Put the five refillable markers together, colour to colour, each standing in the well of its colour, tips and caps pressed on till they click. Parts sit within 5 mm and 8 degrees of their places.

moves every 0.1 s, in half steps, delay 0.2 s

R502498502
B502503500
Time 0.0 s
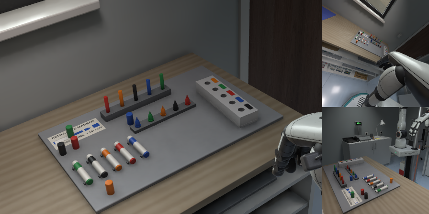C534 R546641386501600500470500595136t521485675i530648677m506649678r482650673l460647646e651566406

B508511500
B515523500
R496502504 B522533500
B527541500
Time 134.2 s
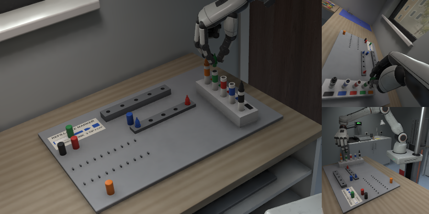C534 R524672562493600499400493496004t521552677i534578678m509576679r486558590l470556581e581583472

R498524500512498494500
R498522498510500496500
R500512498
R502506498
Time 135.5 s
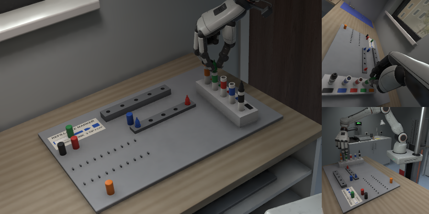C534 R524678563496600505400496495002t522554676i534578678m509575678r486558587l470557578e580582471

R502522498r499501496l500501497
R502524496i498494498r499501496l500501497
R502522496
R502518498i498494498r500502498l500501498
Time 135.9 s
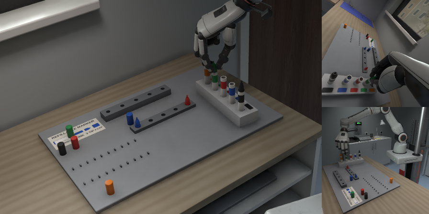C534 R524680563496600505400496495000t522555676i535579679m509574677r486559582l469559575e580583472

hold
hold
hold
R502510496t500505499i499497499m500498499
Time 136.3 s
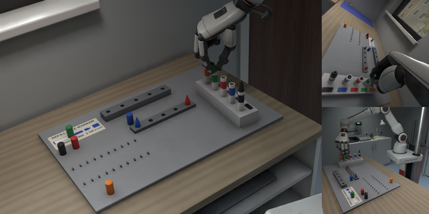C534 R524680563496600505400496495000t522554676i534578678m509574677r486560580l469560572e580583472

R502502496t500501500i500499500m500499500
R502498496t500499500i500501500m500501500
Rt500498500i500502500m500502500
R500496498t500498500i500502500m500503500
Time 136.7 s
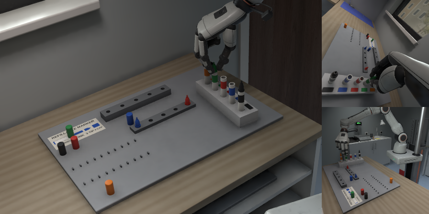C534 R524680563496600505400496495003t522553676i535580679m509575677r486560580l469560572e580583471

R500490498t500497500i500503500m500504500
R500466500t500492500i500509499m500514500r500499502l501497503
R500440500500498502500i499509499m500515500r500497509l500498504
R492426498500492502500t500496500i498507499m500513500l501497508
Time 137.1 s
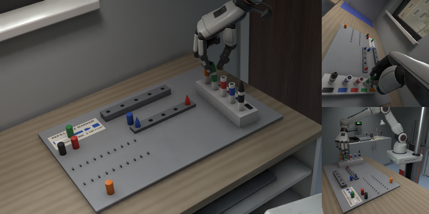C534 R524678563496600505400497495013t522549676i535585679m509581677r486560580l469559573e580582471

R482434492498486500500i499501500m500502501r500499504l500499505
R464472487496484500500i500498501m500498501r500500503
R452516483496482500500i500497500r500500503l501500502
R444556481494480502500l501500502
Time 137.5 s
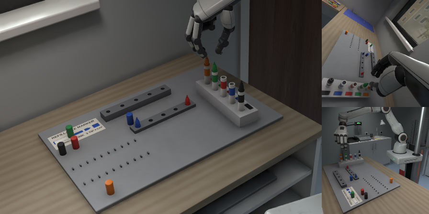C534 R519665562495600504401496486024t522545676i534590678m509590678r486557588l469556580e579583471

R440578481494476502500m500499500r500500503l501500502
R446586483494476502500t500499500r500500503l500500502
R454588483496478502500l500500502
R468580486496484502500l500499502
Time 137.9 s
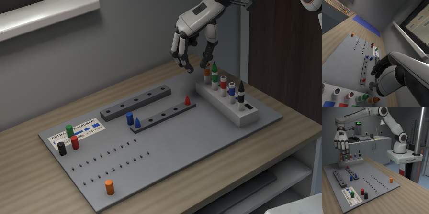C534 R507680558494600498405494470023t522545676i534588678m509589678r486557593l470556583e572591479

R482566492498490502500l501499501
R494536496500494502500
R500510498
hold
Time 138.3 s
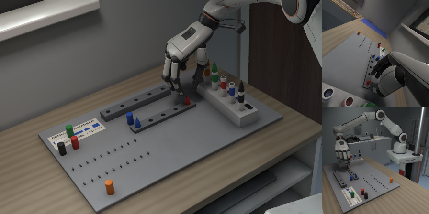C534 R502695556494600496408493461023t522544676i534588678m509589678r486557594l470555585e567598485

hold
R504510500500502500500
R506524500
R506532498500502502500
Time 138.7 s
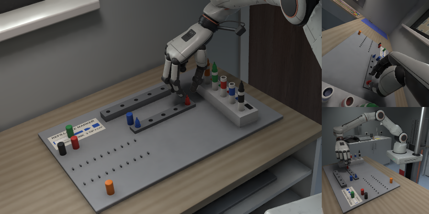C534 R502695556494600496408493461023t522544676i533588678m509589678r486557594l470555585e567599485

R502528498t500501501i500498501m500497500
R502518498t500503501i500496501m500495500
R500512498t500504500i500495500m500495500
R502506498t500506500i500493500m500495500
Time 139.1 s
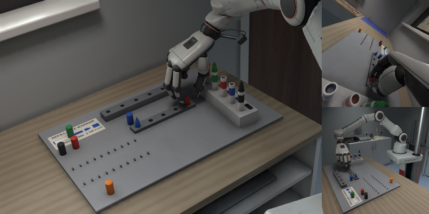C534 R502702556493600496408492462018t522546677i534585679m509585678r486557594l470555585e567600486

R502502498t500506500i500493500m500495500
Ri500493500m500495500
Rt500505500i500493500m500494500
Rt500501499i500495499m500498499
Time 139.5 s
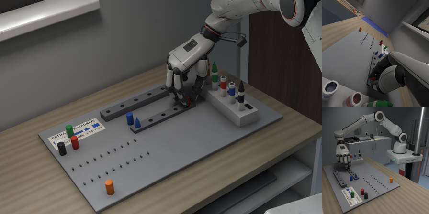C534 R502703556493600496408492462006t522551677i534578679m509579678r486557594l470555585e567600486

Rt500504499i499498499r500500498l500500499
R502494498r500500497l500501497
R502470498t500504499r500500496
R506442498l500501498
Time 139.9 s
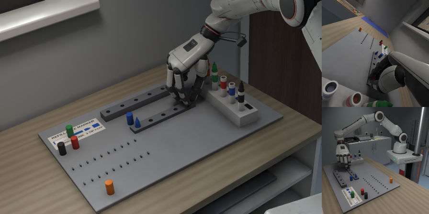C534 R502702556493600496408492462004t521552677i534577679m509579678r486557592l470556582e567600486

R516420498
R528414496
R544416495
R558424493
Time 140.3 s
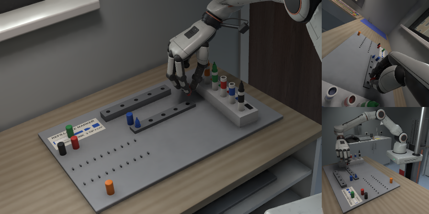C534 R505687556493600497408492462004t521552677i534577679m509579678r486557590l469556581e570594482

R568434491
R574440489
R574454489
R570472491
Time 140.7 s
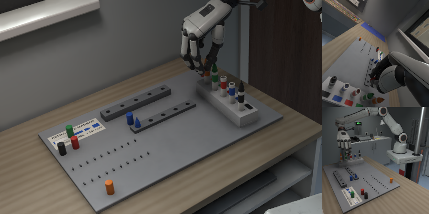C534 R518672554492600497408492462004t521552677i534577679m509579678r486557590l469556581e577587476

R550500493
R530520496
R514520496
R506508498
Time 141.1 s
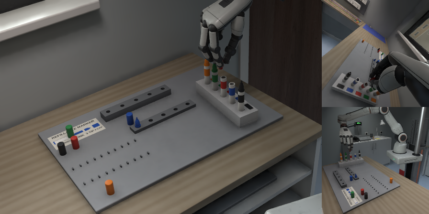C534 R529671553492600497408492462004t521552677i534577679m509579678r486557590l469556581e581585474

hold
R502498498500500498500
hold
R500500498
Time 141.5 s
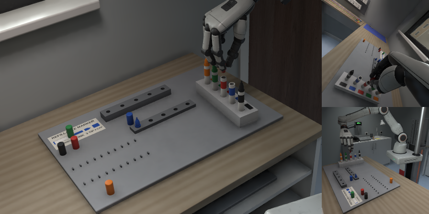C534 R530672553493600496408492462004t521552677i534577679m509579678r486557590l469556581e581585474

R500512498
R500522498502498498500
R500520498
R500512498
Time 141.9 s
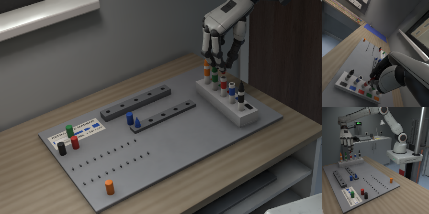C534 R530675553494600497408493462004t521552677i534577679m509579678r486557590l469556581e581585475

R502508498
R502506498
hold
hold
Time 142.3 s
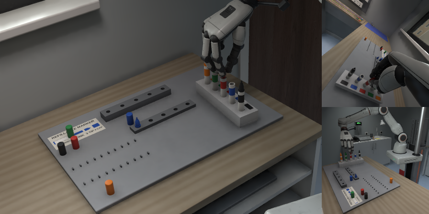C534 R530677553494600497408494461004t521552677i533577679m509579678r486557590l469556581e580586475

hold
R502504498t502506498i500496498m500497499r500501498l501500499
R502506498t502510497i499494497m500496498r500501496l501501497
R502510498t502510497m500495498l501501497
R502514498r499501496l500501497
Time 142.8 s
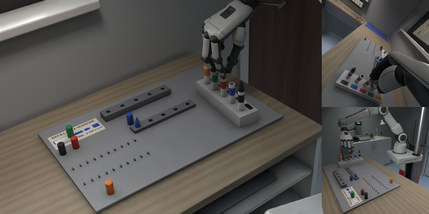C534 R530678553494600497408494461003t522553676i534576678m509579678r486558588l470557580e580586475

R502518498r499501496l500501497
R502522498r500501496l500501497
R502522496
R502522496r500501497l500501497
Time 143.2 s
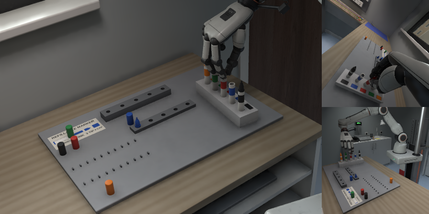C534 R529679553494600498408493461002t522554676i534576678m509579678r486559583l469559575e580586476

hold
R502516496r499502498
hold
hold
